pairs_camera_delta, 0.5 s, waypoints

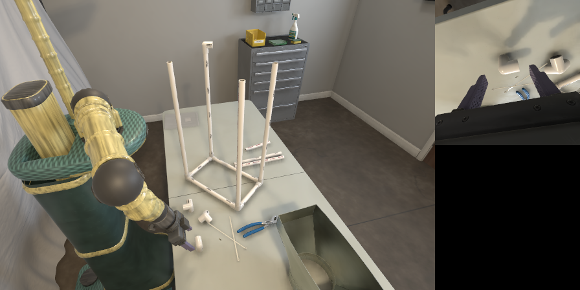R -108 365 898, 44 66 62, -20 -59 78, 76. Camera 919, -3 -79 -61

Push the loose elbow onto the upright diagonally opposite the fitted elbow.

position x=+36 y=+43 z=+42
